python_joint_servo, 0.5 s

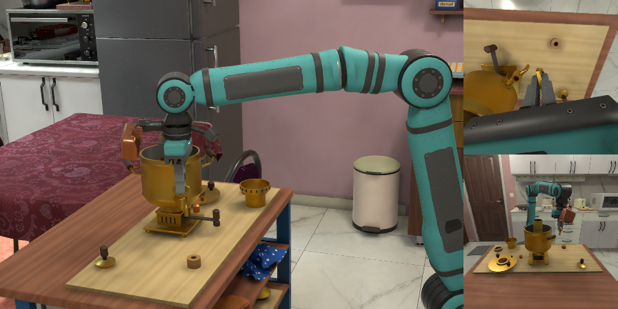R joints -3 7 88 0 84 7, 734 37 187, 0 1 -100, 7 100 1, 6. Camera 589 1465 722, 2 -95 -31, -100 -1 -3
arm.servo_j([-0.053, 0.129, 1.542, 0.005, 1.467, 0.127])
arm.gripper.move(0.006)

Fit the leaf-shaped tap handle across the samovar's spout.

arm.servo_j([0.036, 0.139, 1.509, 0.000, 1.498, -0.360])
arm.gripper.move(0.000)
